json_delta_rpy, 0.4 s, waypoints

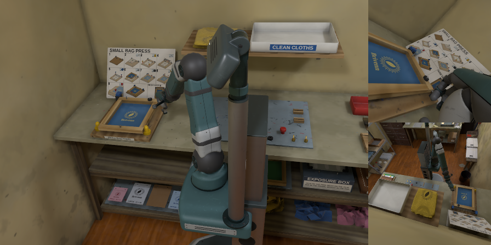R 365 -420 116, 14 -23 -96, 56 -78 27, 21, tips 17 22 107, 17 72 108, 6 43 74. Base. Camera -118 921 1004, 22 -79 -57, -97 -22 -7

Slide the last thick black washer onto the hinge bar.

{"arm": {"position": {"x": -48.6, "y": 69.6, "z": -0.7}, "rotation": {"roll": -1.7, "pitch": -2.8, "yaw": -1.2}, "thumb": {"thumb_x": -0.5, "thumb_y": -0.7, "thumb_z": -0.3}, "index": {"index_x": -0.3, "index_y": 0.6, "index_z": -0.2}, "middle": {"middle_x": 0.0, "middle_y": 0.1, "middle_z": -0.3}}, "base": {"forward": -0.1, "left": 0.0, "turn_left": 0.0}}
